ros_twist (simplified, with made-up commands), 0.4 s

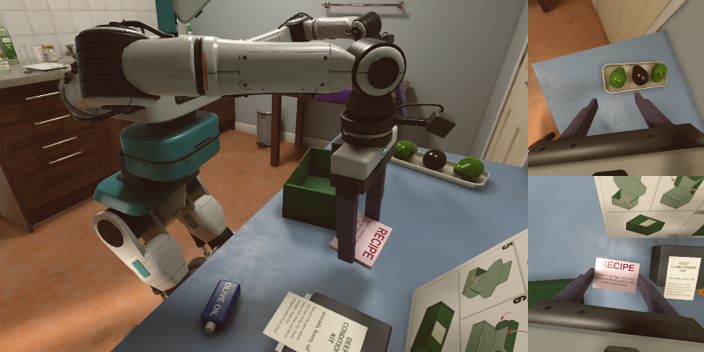R 603 -249 121, 9 6 -99, -23 -97 -8, 99. L 601 305 162, 37 17 -91, 89 -36 29, 87. Base. Camera 611 -674 438, -34 81 -48, 92 39 1

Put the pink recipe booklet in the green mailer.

right_twist: {linear: {x: -0.151, y: 0.018, z: 0.218}, angular: {x: 0.12, y: 0.14, z: 0.09}}
right_gripper: {position: 0.097}
left_twist: {linear: {x: 0.235, y: -0.043, z: -0.071}, angular: {x: -0.15, y: -0.35, z: 0.84}}
left_gripper: {position: 0.087}
cmd_vel: {linear: {x: 0.000, y: 0.000}, angular: {z: 0.000}}
